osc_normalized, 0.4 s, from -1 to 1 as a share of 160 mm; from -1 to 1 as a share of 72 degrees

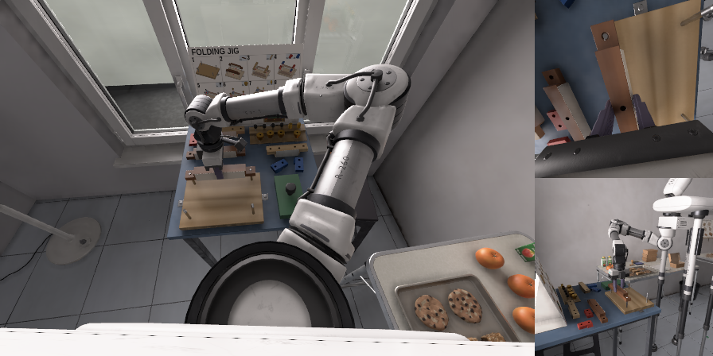R 644 164 84, 0 0 -100, -99 -11 0, 32. Base. Head 1 55. Camera 242 2 619, 58 1 -82, 2 -100 0

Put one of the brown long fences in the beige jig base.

[-0.007, -0.005, -0.018, 0.000, 0.000, 0.000, 0.66, 0.000, 0.000, 0.000, 0.000, 0.000]
